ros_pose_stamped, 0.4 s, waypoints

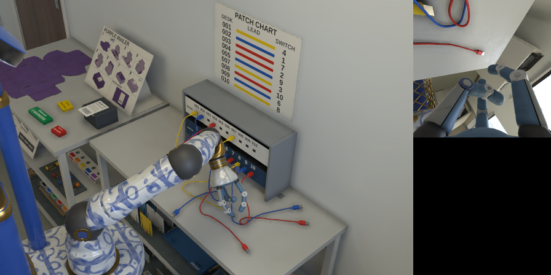R 531 -67 114, -2 -64 -77, -3 -77 64, 31, tips 0 28 102, 18 10 146, -18 10 147. Base. Camera -183 -1025 1291, 43 68 -59, 85 -53 0
pose: {position: {x: 0.5306, y: -0.0666, z: 0.1145}, orientation: {x: 0.940, y: -0.017, z: -0.003, w: 0.341}}
gripper: {position: 0.0307}
thumb: {thumb_x: 0.0000, thumb_y: 0.0284, thumb_z: 0.1025}
index: {index_x: 0.0180, index_y: 0.0104, index_z: 0.1464}
middle: {middle_x: -0.0181, middle_y: 0.0104, middle_z: 0.1466}
base: {forward: 0.0000, left: 0.0000, turn_left: 0.000}

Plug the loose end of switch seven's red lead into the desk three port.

pose: {position: {x: 0.5280, y: -0.1242, z: 0.0423}, orientation: {x: 0.940, y: -0.021, z: -0.004, w: 0.340}}
index: {index_x: 0.0180, index_y: 0.0104, index_z: 0.1465}
middle: {middle_x: -0.0180, middle_y: 0.0105, middle_z: 0.1466}
